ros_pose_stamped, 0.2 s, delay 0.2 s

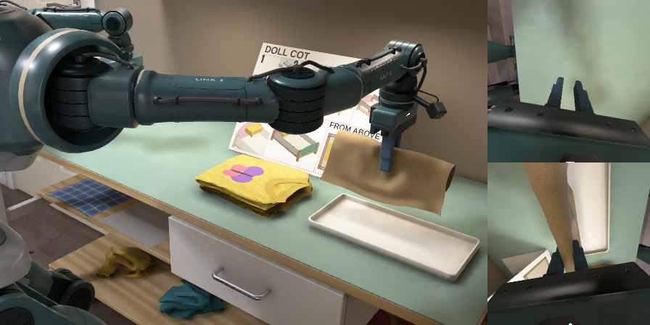R 544 -498 132, 0 0 -100, -100 -4 0, 16. L 449 206 125, 0 1 -100, 100 0 0, 21. Base. Camera -382 -895 568, 70 58 -41, 64 -77 1
right_pose: {position: {x: 0.5442, y: -0.4978, z: 0.1323}, orientation: {x: -0.721, y: 0.692, z: 0.001, w: 0.001}}
right_gripper: {position: 0.0164}
left_pose: {position: {x: 0.4492, y: 0.2059, z: 0.1253}, orientation: {x: -0.707, y: -0.708, z: -0.005, w: 0.003}}
left_gripper: {position: 0.0215}
base: {forward: 0.0000, left: 0.0000, turn_left: 0.000}

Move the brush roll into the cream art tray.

right_pose: {position: {x: 0.5440, y: -0.4974, z: 0.1328}, orientation: {x: -0.721, y: 0.692, z: 0.000, w: 0.000}}
right_gripper: {position: 0.0087}
left_pose: {position: {x: 0.4493, y: 0.2065, z: 0.1250}, orientation: {x: -0.707, y: -0.708, z: -0.004, w: 0.003}}
base: {forward: 0.0011, left: -0.0310, turn_left: 0.000}
